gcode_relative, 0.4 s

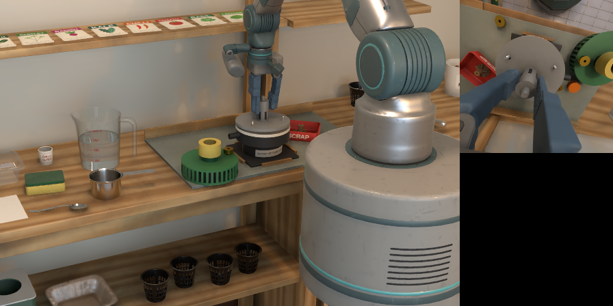R 643 145 144, 4 0 -100, -24 97 -1, 31. Base. Camera -1252 515 867, 90 -14 -41, -15 -99 2

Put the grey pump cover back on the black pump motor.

G91 G1 X-0.5 Y-0.2 Z-5.2 A0.6 B-0.2 C0.1 S20.2
